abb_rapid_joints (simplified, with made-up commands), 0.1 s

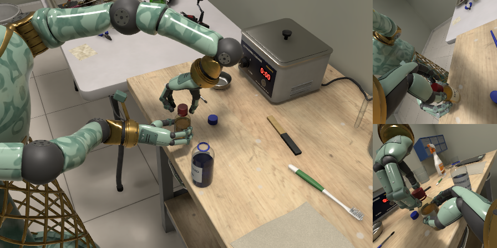R joints 79 -23 58 76 2 68 14, 405 226 49, 35 87 -34, 93 -37 -1, 32, tips 13 16 104, 18 60 105, 4 61 106. L joints 111 13 20 40 -20 -110 -173, 401 239 98, -1 0 -100, 100 8 -1, 33, tips 13 -16 105, 20 -62 105, 6 -62 105. Torso joints 619. Camera 630 -376 675, -24 68 -69, 94 33 0
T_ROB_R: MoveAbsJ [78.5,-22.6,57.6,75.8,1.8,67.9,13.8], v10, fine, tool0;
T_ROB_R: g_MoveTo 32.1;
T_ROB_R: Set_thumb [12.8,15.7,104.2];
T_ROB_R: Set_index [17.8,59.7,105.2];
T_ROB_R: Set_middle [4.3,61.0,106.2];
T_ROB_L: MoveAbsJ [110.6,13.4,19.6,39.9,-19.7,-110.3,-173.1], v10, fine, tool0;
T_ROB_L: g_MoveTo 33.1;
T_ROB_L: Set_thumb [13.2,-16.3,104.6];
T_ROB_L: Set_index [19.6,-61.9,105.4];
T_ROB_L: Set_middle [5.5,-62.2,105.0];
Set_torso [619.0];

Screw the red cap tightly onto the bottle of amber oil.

T_ROB_R: MoveAbsJ [78.3,-22.8,57.3,75.2,1.8,67.6,13.8], v30, fine, tool0;
T_ROB_R: g_MoveTo 16.8;
T_ROB_R: Set_thumb [12.2,49.6,91.8];
T_ROB_R: Set_index [16.6,41.2,99.5];
T_ROB_R: Set_middle [4.3,50.0,102.2];
T_ROB_L: MoveAbsJ [110.4,13.3,19.6,39.5,-19.7,-110.5,-173.3], v20, fine, tool0;
T_ROB_L: g_MoveTo 33.2;
T_ROB_L: Set_thumb [13.0,-16.5,104.6];
T_ROB_L: Set_index [19.5,-62.0,105.4];
T_ROB_L: Set_middle [5.3,-62.1,105.7];
